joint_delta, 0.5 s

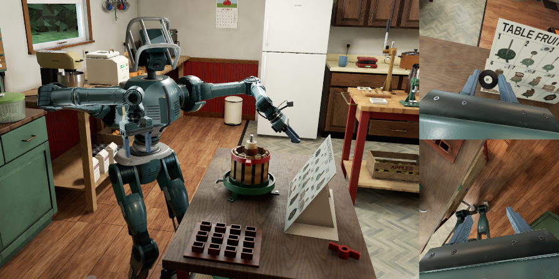R joints 141 66 -125 120 -67 91 -129, 364 -291 277, 1 1 -100, -5 -100 -1, 75. L joints 102 62 -103 104 -131 77 -97, 572 396 233, 60 40 -69, 56 -83 0, 41. Torso joints 411. Base. Camera 1507 -980 799, -70 63 -34, 67 74 2

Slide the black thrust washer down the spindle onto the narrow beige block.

R500501500500500500500500 L561378532621579700659490 B500500500
